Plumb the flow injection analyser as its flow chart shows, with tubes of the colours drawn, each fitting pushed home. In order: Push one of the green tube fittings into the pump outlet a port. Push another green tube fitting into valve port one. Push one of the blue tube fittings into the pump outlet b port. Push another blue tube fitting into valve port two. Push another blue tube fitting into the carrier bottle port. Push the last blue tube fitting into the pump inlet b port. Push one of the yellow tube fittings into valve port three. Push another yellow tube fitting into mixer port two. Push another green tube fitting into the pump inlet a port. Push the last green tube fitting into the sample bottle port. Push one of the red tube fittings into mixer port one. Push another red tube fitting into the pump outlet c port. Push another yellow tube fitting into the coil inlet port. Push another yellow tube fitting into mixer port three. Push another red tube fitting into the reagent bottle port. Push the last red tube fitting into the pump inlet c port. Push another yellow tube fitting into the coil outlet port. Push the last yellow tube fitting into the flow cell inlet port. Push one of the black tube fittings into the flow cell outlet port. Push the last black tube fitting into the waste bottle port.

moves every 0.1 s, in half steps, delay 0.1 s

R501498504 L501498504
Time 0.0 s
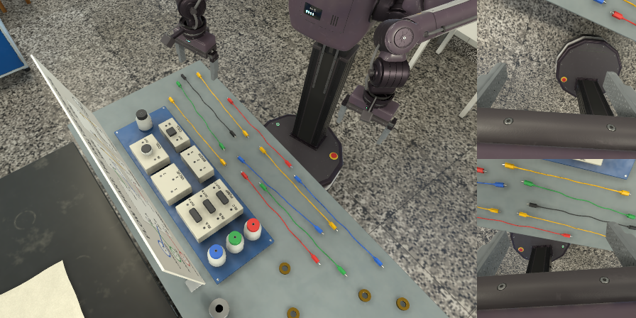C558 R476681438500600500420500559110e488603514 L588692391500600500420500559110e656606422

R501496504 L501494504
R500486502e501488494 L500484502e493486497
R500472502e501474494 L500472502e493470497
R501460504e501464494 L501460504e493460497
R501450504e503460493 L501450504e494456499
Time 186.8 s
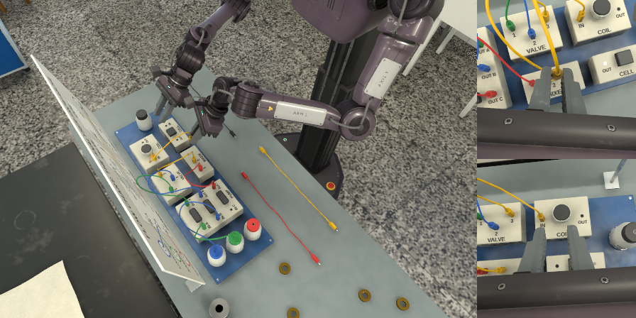C558 R443713418449577463441500581023e504685522 L469717400448584485472500596011e581679391

R501498583 L480580526
R502500562 L497572505
R503502546 L504558497
R501500534 L504542497e492496499
R501498520 L502520500
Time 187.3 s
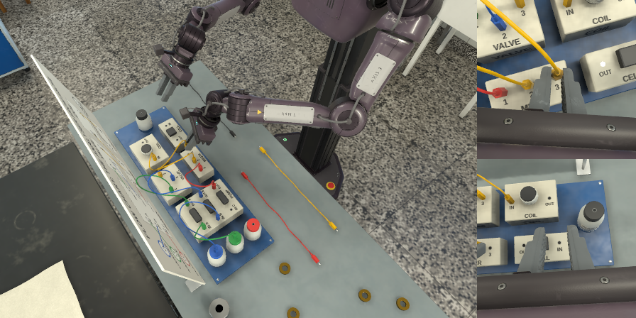C558 R442712439449577462441500581023e513688536 L463737407448584485473501596011e577677392

hold
L504498501
hold
hold
hold
R504498499
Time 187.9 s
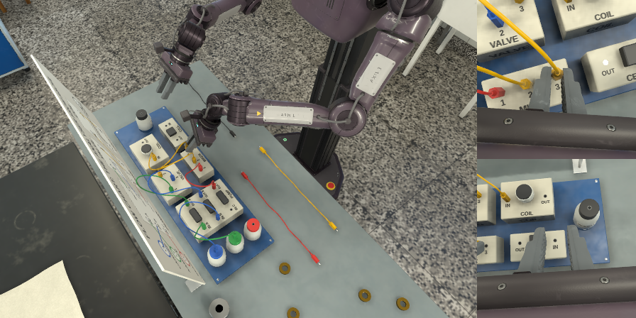C558 R442712441449577463441500581023e514688537 L463739407447584485473500596011e576677392

R504498497
hold
hold
hold
L504506499
L504516499
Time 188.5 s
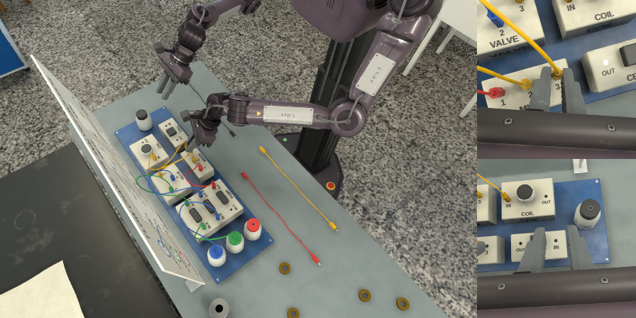C558 R442712441449577463441500581023e514688537 L463740407447584485473500596011e576677392

L504524499
L506526501
L506526501
L510530500
L510528500
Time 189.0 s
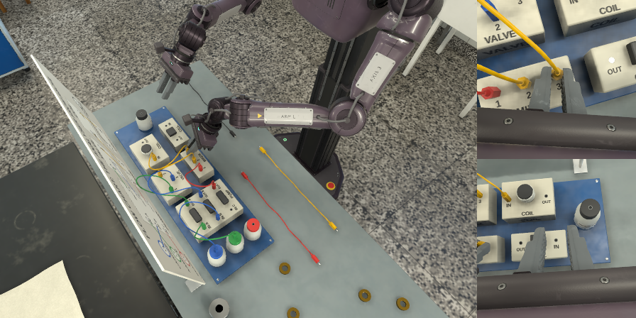C558 R443712441449577463441500581023e514688537 L463744407446583484472500596011e576677392

hold
L508512501
L506504499
L504502499
hold
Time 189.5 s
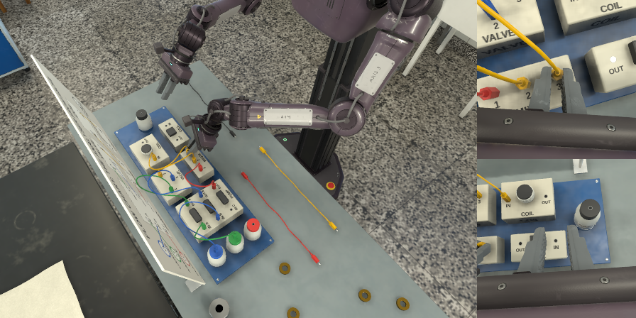C558 R442712441449577463441500581023e514688537 L463745407447583485473500596011e576677393

hold
L504498499500500500500
hold
hold
hold
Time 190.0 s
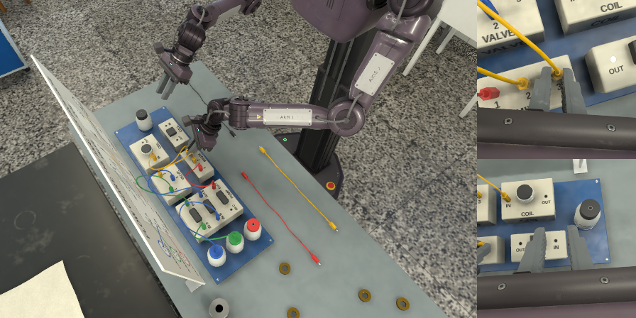C558 R442712441449577463441500581023e514688537 L463745407447584485473500596011e576677393

R518502509500496500523 L504500499500500500510
R533506517502490500500
R544512523504486497500
R551514528504486497500
R558518533504484497500
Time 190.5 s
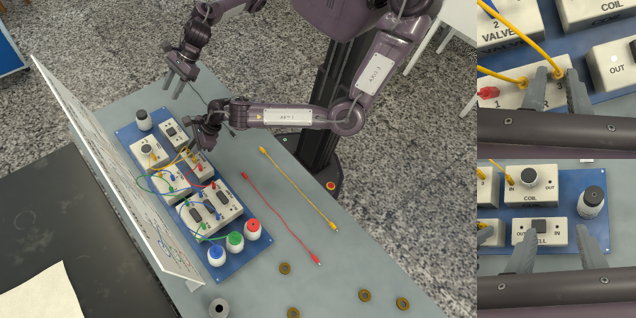C558 R449714445453579460435500576046e519689540 L463746407447584485473500596021e576677393

R563520538504480497500 L504492501
R567520540504480497500 L517468505
R569520540504480497500 L530442507
R569520536503480495500 L534414509500500498500
R560518533504482497500e523482541 L532400509
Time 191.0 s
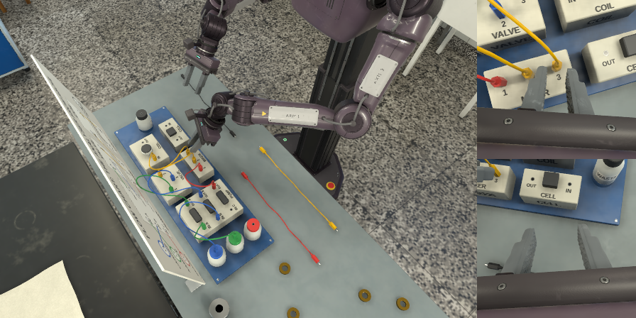C558 R465719454461581455424499565046e531687552 L466739408447584485473500596021e580678391

R536512521502490498500e508486527 L519432505e516524526
L506476501e517532546
Le519534554
R502498498 Le516530552
R504498499 Le514526550
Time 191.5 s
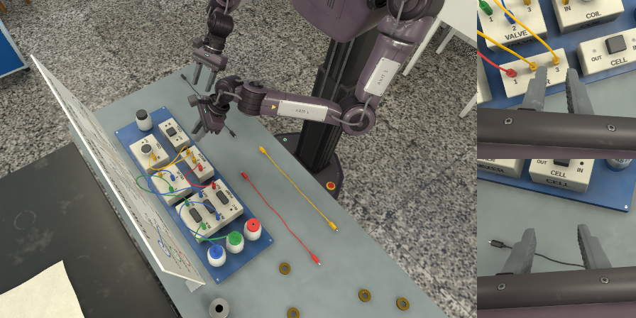C558 R472722459467582453419500558046e535684558 L470725409448584485473500596021e585685399

Le512520549
L504498499e510516547
Le505514546
Le501512546
Le499508547
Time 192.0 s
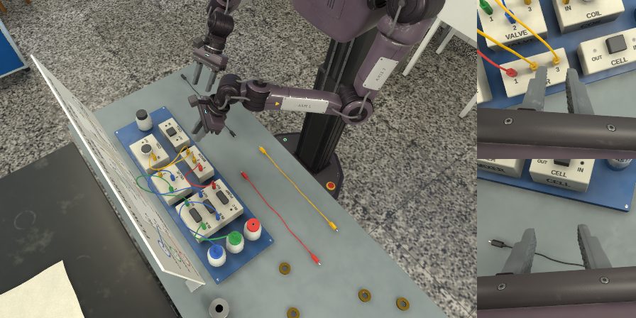C558 R473722459467582453419500558046e535684558 L470725409448584485473500596021e589691413

Le495506547
Le492504550
R513502506500496500500 L506474497498500500503e489500534
R533508517502490500500 L509424492e486496500
R545512525504486499500 L523406468491506495500
